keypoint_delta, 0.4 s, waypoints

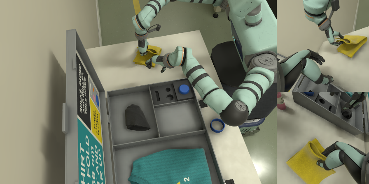R -29 953 814, 16 86 49, -26 51 -82, 2, tips 13 32 104, 17 47 105, 3 47 104. L 18 886 642, -12 99 7, 89 14 -44, 47, tips 12 -10 104, 18 -69 105, 3 -70 105. Base. Camera 1024, -6 86 50, 100 7 0

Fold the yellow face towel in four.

R494517479500496505503493513t502517493i500489496m500496498 L500500500504501498496500502t500500500i500500500m500501500 B500500500
